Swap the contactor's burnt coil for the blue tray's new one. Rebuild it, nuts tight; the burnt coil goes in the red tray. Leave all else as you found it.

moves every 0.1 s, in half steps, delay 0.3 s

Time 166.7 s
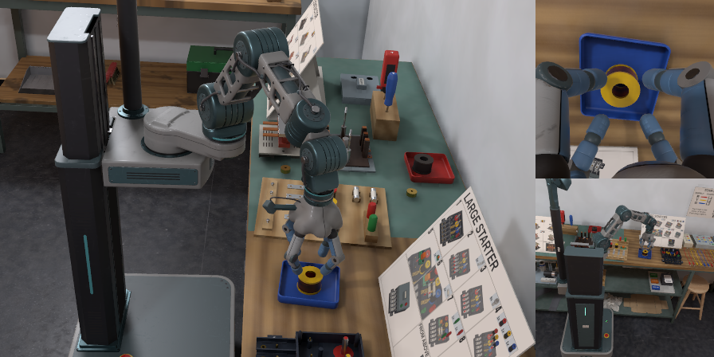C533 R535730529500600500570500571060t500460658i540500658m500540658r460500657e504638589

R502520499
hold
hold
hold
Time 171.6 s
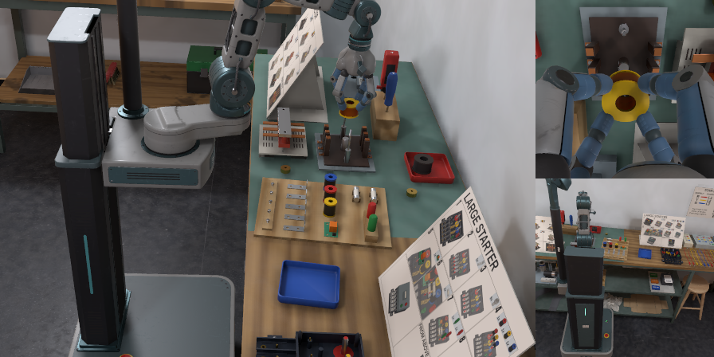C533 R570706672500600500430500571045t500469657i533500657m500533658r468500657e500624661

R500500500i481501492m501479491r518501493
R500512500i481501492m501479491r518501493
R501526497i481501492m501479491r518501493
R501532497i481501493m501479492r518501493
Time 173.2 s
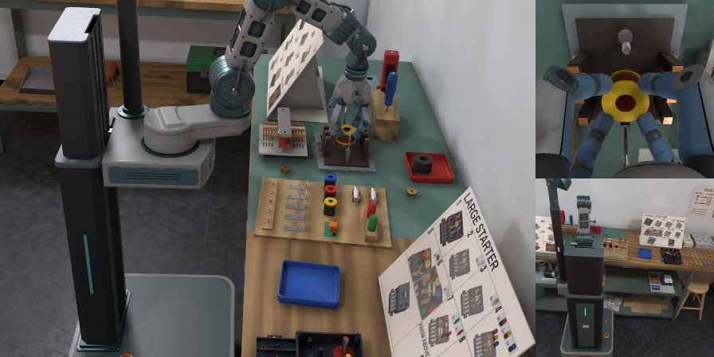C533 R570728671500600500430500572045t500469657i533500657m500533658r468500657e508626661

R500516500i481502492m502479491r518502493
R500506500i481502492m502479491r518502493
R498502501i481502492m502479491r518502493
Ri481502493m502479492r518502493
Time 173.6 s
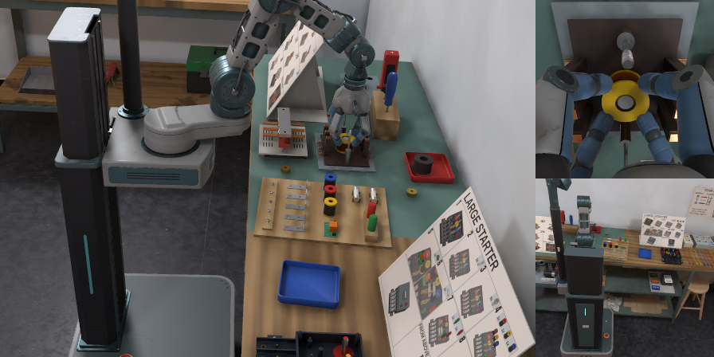C533 R570735671500600500430500572045t500469657i533500657m500533658r468500657e512628662

Ri481502493m502479492r518502493
Ri481502493m502479492r518502493
Rt500506498i490501497m501489496r509501497
Rt500501500i500500499m500500499r499500500
Rt500498500i502500500m500502500r498500500
Rt500496500i504500500m500504500r496500500
Rt500492500i507500500m500507500r493500500
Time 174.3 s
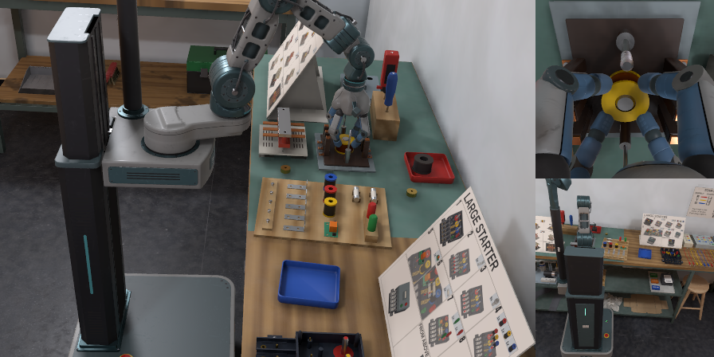C533 R570735671500600500430500572046t500468658i533500657m500533658r468500657e512628662

Rt500493500m500506500
Rt500496500i503500500m500503500r496500500
R502500499
R502490499
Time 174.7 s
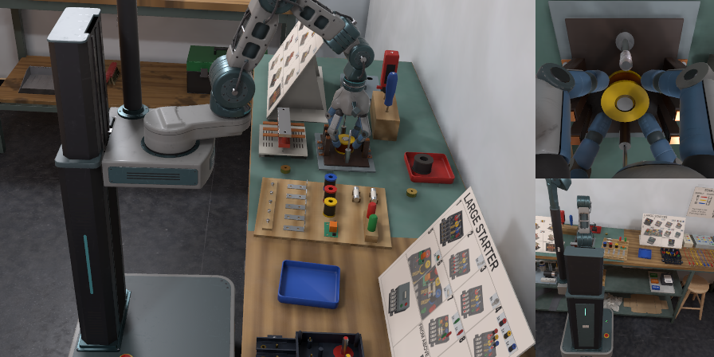C533 R570735671500600500430500572058t500461658i539500657m500539658r462500657e512628662

R502472499t500498500
R500448500
R500426500e465488502
R497412499t500501500
R493406500
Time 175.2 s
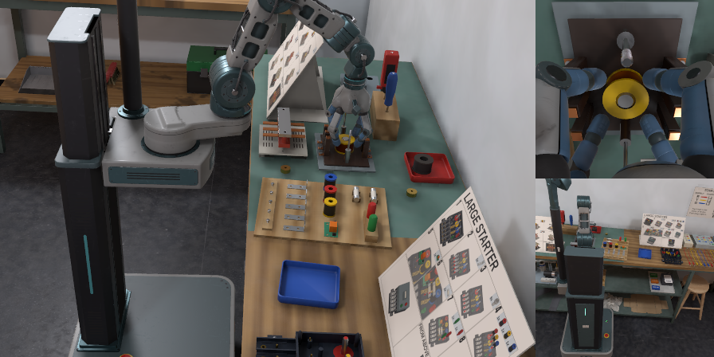C533 R570733671500600500430500572062t500459658i540500657m500540658r460500657e511627662

R465420502
R420448506
R381480513499498503500
R365508514
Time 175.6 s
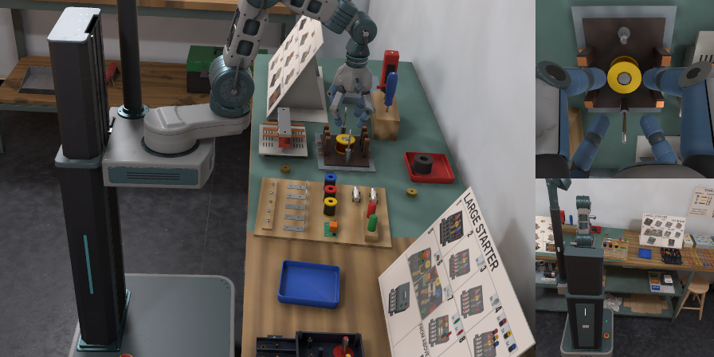C533 R569715671501600500430500572062t500459658i540500657m500540658r460500657e502625661

R368526512499498503500e378512495
R377530511e388520495
R399526508
R428520505
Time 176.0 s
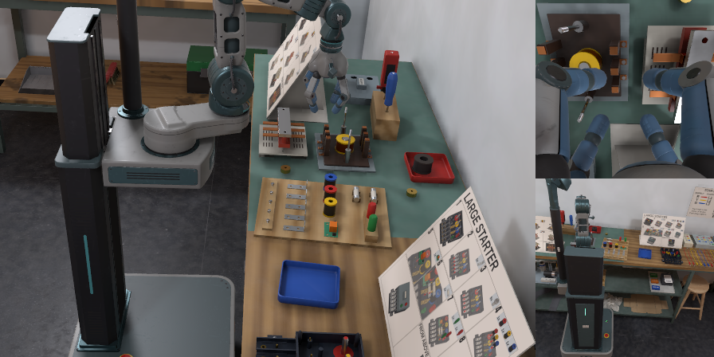C533 R548710673501600500430500571061t500460658i540500657m500540658r460500657e480623660

R458512502
R481504503
hold
hold
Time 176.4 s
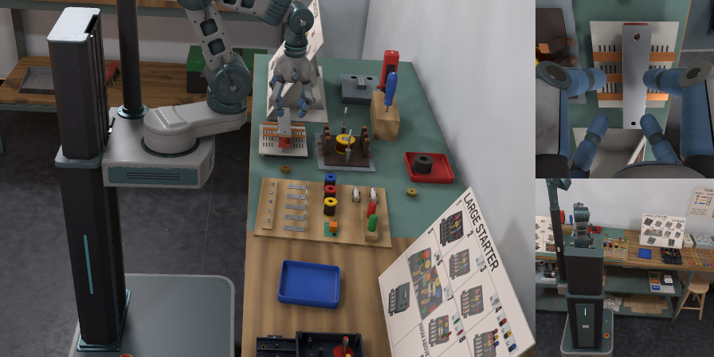C533 R527715675501600500429500571061t500460658i540500657m500540658r460500657e460628658

hold
R502514499e496494548
R503528498e501486581
R500536500e509482578
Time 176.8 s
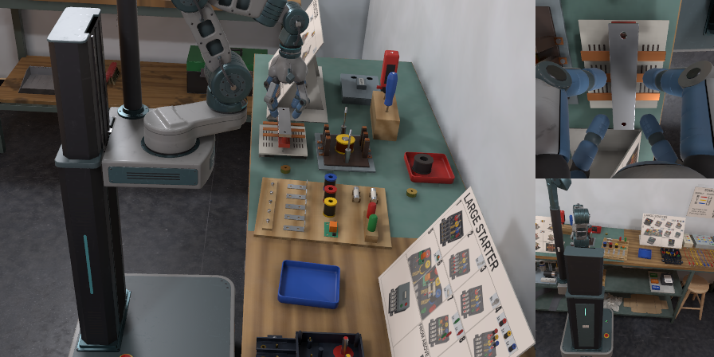C533 R525715675500600500429500571061t500460658i540500657m500540658r460500657e458628658

R499536498e515484558
R499530496e513488534
R500520500e508494519
Re501498509
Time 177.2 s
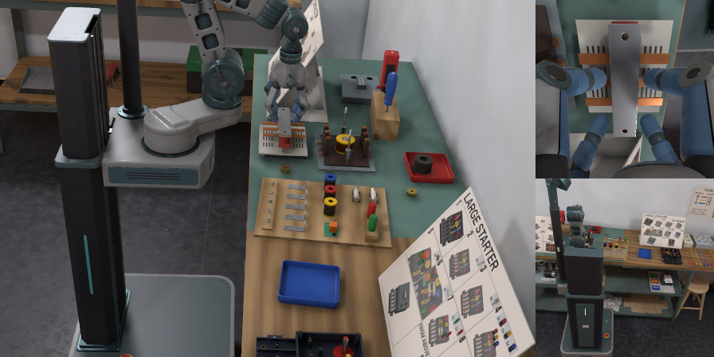C533 R525720675499600500429499571061t500460658i540500657m500540658r460500657e460626670

hold
hold
hold
Rt500505500i495500500m500495500r505500500
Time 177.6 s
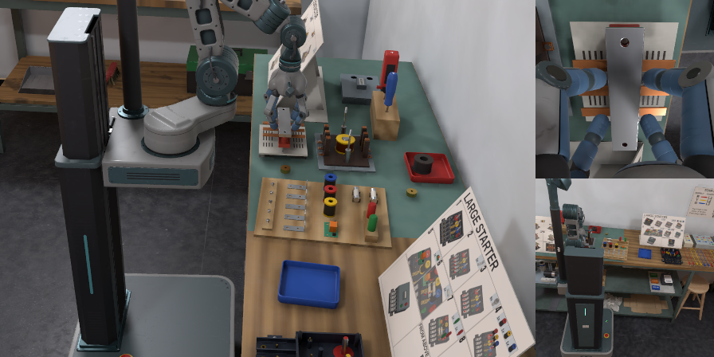C533 R525725675499600500429499571061t500460658i540500657m500540658r460500657e462625675

hold
Rt500505500m500495500r505500500
Rt500505500i495500500m500495500r505500500
Rt500502500i499500500m500498500r501500500
Rt500508497i487500496m500487496r512500496
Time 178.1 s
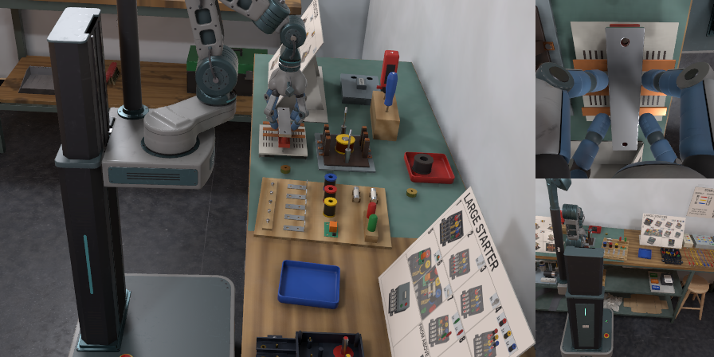C533 R525725675500600500429500571055t500463658i537500657m500537658r463500657e462625675

Rt500515493i476500490m500476489r523500490
Rt500520491i469500486m500469485r530500486
R499498498i471500486
R500488500
R503474501r527500487e488500508
R516454499e493498512
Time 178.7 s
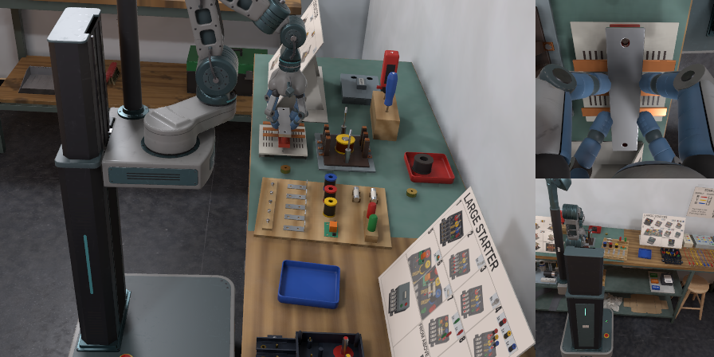C533 R525725675499600500429500571047t500467656i534500657m500533657r467500657e462625675

R537436497e512494507
R575432493e551490490
R609440490
R632456488
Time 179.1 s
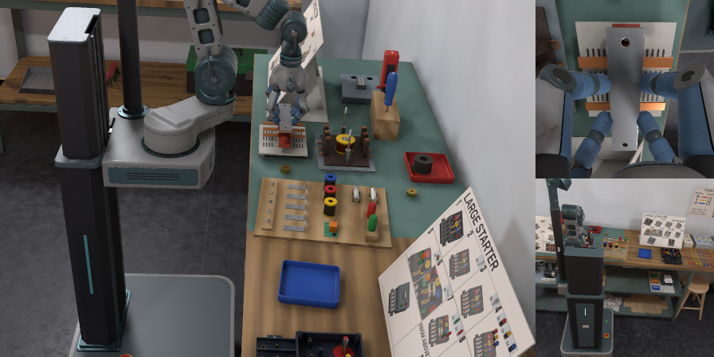C533 R526720675500600500429500571047t500467656i533500657m500533657r467500656e461625676

R638470489
R626492490
R609514490501502497500
R569532495
